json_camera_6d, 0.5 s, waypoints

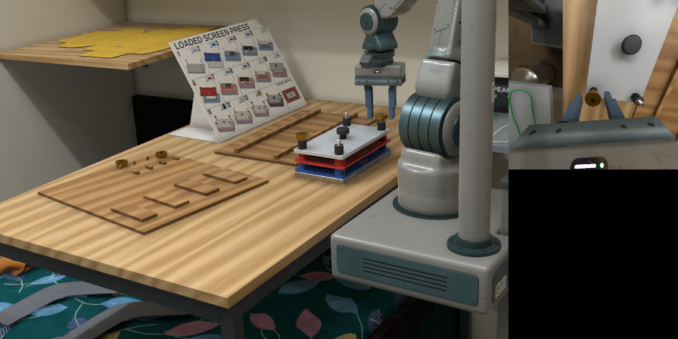R 302 -134 1889, 8 94 33, -92 -6 39, 41. Base. Camera 1461, -7 -94 -33
{"arm": {"position": [0.302, -0.134, 1.889], "rotation": [-0.386, 0.332, -0.861, -0.919, -0.058, 0.390], "gripper": 0.041}, "base": [0.000, 0.000, 0.000]}

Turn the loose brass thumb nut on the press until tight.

{"arm": {"position": [0.302, -0.135, 1.889], "rotation": [-0.390, 0.332, -0.859, -0.917, -0.060, 0.393], "gripper": 0.001}, "base": [0.000, 0.000, 0.000]}
